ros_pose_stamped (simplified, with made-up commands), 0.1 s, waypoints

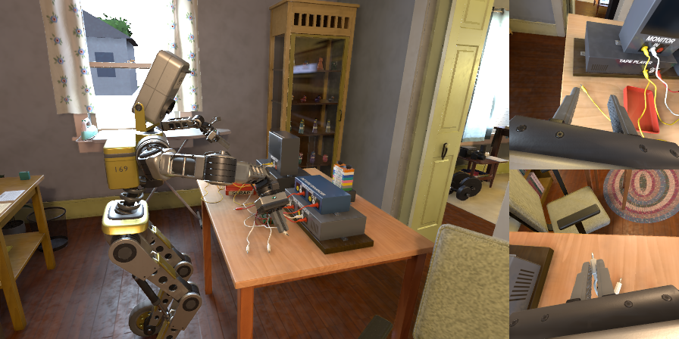R 444 -415 892, 17 -66 -73, -97 -25 0, 10. L 454 366 999, 74 -20 -64, -26 -96 0, 47. Base. Camera 27 -1261 1409, 33 89 -31, 94 -34 2
right_pose: {position: {x: 0.4437, y: -0.4151, z: 0.8918}, orientation: {x: 0.736, y: -0.567, z: 0.292, w: 0.227}}
right_gripper: {position: 0.0101}
left_pose: {position: {x: 0.4543, y: 0.3664, z: 0.9988}, orientation: {x: 0.898, y: -0.120, z: 0.418, w: 0.057}}
left_gripper: {position: 0.0470}
base: {forward: 0.0000, left: 0.0000, turn_left: 0.000}

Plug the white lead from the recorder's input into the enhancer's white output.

right_pose: {position: {x: 0.4617, y: -0.3871, z: 0.9524}, orientation: {x: 0.822, y: -0.430, z: 0.331, w: 0.176}}
right_gripper: {position: 0.0078}
left_pose: {position: {x: 0.4542, y: 0.3666, z: 0.9990}, orientation: {x: 0.899, y: -0.119, z: 0.418, w: 0.056}}
left_gripper: {position: 0.0476}
base: {forward: 0.0003, left: -0.0001, turn_left: 0.000}
